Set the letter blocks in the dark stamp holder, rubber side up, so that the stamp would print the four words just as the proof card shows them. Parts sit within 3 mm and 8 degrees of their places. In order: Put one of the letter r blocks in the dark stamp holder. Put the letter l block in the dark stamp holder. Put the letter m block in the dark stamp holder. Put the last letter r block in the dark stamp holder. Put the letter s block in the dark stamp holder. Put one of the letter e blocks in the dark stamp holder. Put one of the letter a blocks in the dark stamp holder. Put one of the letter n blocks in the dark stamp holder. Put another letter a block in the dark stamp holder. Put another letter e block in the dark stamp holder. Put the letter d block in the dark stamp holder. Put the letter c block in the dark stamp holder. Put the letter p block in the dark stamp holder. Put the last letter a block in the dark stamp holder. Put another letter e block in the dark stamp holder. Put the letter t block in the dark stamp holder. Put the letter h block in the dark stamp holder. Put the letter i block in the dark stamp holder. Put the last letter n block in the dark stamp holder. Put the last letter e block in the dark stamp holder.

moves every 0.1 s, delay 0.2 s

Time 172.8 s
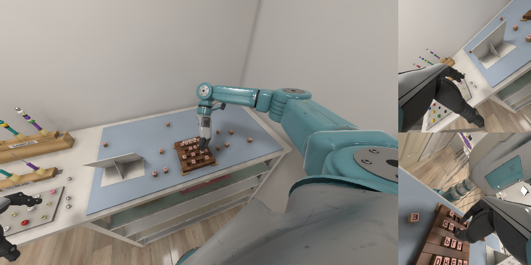C545 R505615347482598500497499400013t515527625i516566626m507544571e566557336 L395597269500600500540500408096t515512623i521394624m504394625e381512187 E465545

R541500521497540493500m500500502
R538500520496537494500
R534500518496533495500
R526504514497526496500
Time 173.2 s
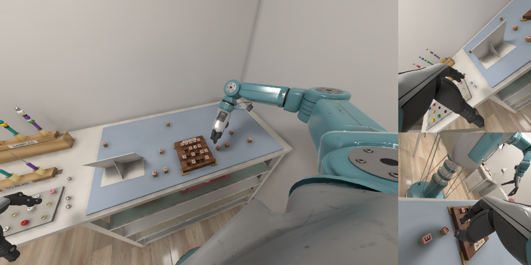C545 R523615357494600504441500420013t515527625i515566626m507544573e585553330 L395597268500600500540500408096t515512623i521394624m504394625e381512187 E465545

R519507510498519498500
R512508506499511499500
R506507503499505499500
R502504501
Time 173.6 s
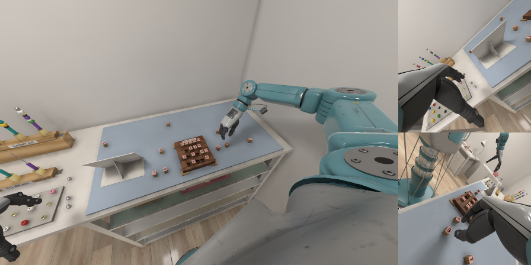C545 R534616362500600500416500446013t515527625i515566626m506544574e594551325 L395597268500600500540500408096t515512623i521394624m504394625e381512187 E465545

R500502500500501500500
hold
hold
hold
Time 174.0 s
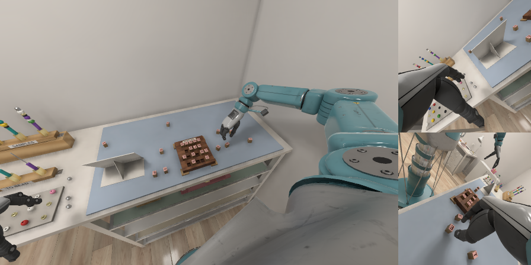C545 R535618363500600500414500449013t515527625i515566626m506544574e594551324 L395597268500600500540500408096t515512623i521394624m504394625e381512187 E465545

R500508497t500498500i500502500
R500515495
R500519495
R500519497
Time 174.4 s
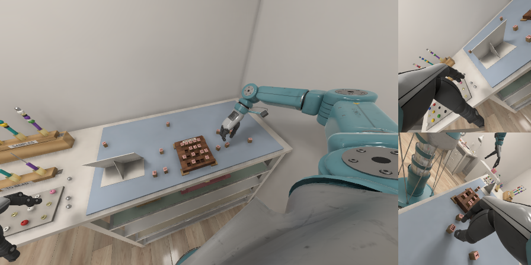C545 R535620362500600500414500449014t515526625i515567626m506544574e594551324 L395597269500600500540500408096t515512623i521394624m504394625e381512187 E465545

R501516498e498501501
R500511500
R500506500
hold
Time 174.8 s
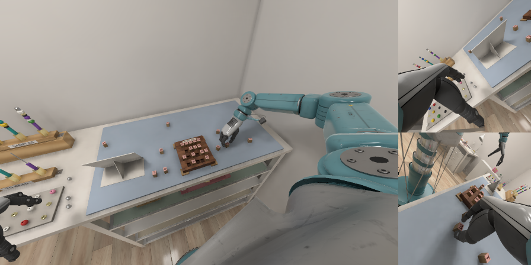C545 R535628360500600500414500448016t515525625i515568626m506544574e594553325 L395597268500600500540500408096t515512623i521394624m504394625e381512187 E465545

R500500500
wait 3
Rt500506500i500494500
hold
Rt500506500i500494500
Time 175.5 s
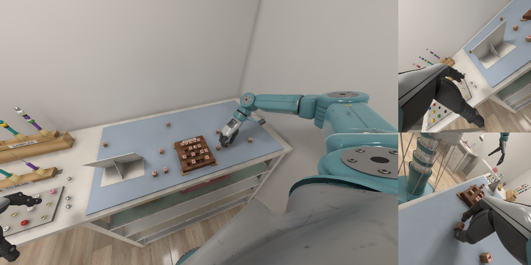C545 R535629361500600500414500448016t515525625i515568626m506544574e593553325 L395597268500600500540500408096t515512623i521394624m504394625e381512187 E465545

Rt500505500i501494500
Rt500505500i501494500
Rt500504498i501495498
Rt501510496i502490496m500499498
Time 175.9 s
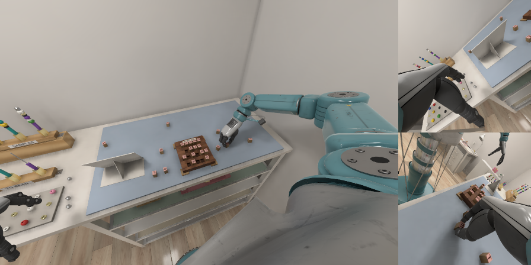C545 R535629361500600500414500448006t515531625i515561626m506544574e593553325 L395597268500600500540500408096t515512623i521394624m504394625e381512187 E465545

Rt501516494i502485494m500500497
R500496500m500500497
R500488500i502485495m500500497
R498481500500503501500m500500497
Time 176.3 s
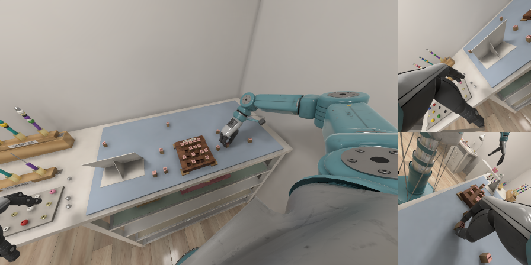C545 R535629360500600500414500448005t515532624i516560625m507544572e593553325 L395597268500600500540500408096t515512623i521394624m504394625e381512187 E465545

R494478499500508501500m500500497
R489481497500515500500t502515495m500500497
R482487495500522500500
R478492494500529500500m500500497
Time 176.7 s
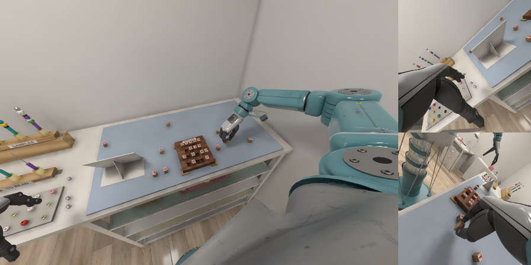C545 R533620360500600500410500456005t515532624i516560625m507544568e596550323 L395597268500600500540500408096t515512623i521394624m504394625e381512187 E465545

R475494493500534500500
R475495491500534500500m500500497
R477497491500531501500
R479499491500529501500
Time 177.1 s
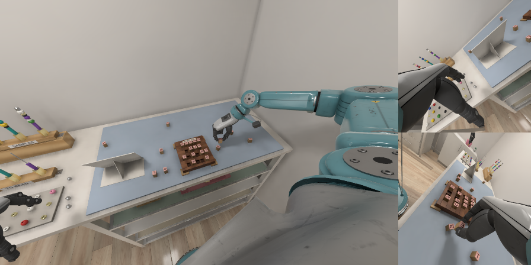C545 R524617357501600500400501499004t515533624i516560625m507544565e601547320 L395597268500600500540500408096t515512623i521394624m504394625e381512187 E465545

R479500491499528501500
R479500490499528500500
R479500490500529500500
R477500489500533500500
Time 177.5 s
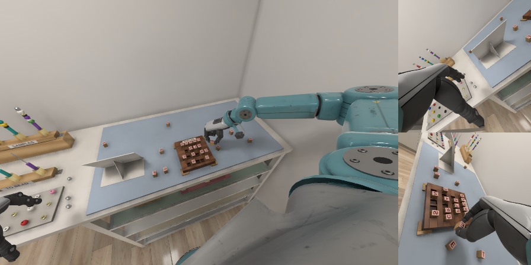C545 R514617353500600500409500540004t515533624i516560625m507544564e601547319 L395597268500600500540500408096t515512623i521394624m504394625e381512187 E465545

R476500488500535501500
R477499488501533501500
R481499489501529501500
R486499492501522500500
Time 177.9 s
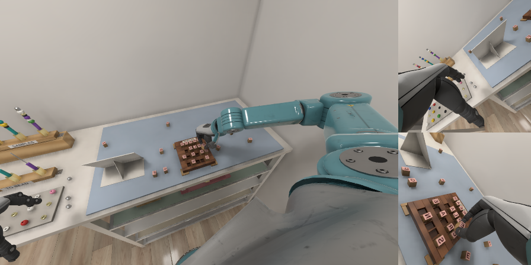C545 R504617348500600500438500578004t515533624i516560625m507544564e594553324 L395597268500600500540500408096t515512623i521394624m504394625e381512187 E465545

R491501494500515500500
R495504496500509500500
R498505498500504499500
R499504499
